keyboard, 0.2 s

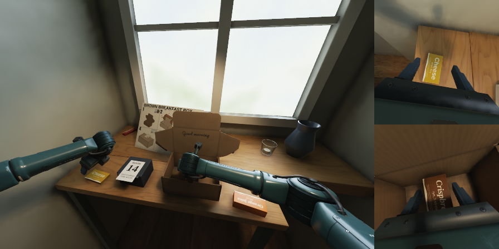R 31 465 434, 11 78 62, 98 0 -17, 75. L -435 432 427, -60 78 20, 30 -1 95, 78. Base. Camera 1431, 0 46 89, 100 0 0

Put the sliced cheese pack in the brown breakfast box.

R> r9 s1 L> a3 f7 w1
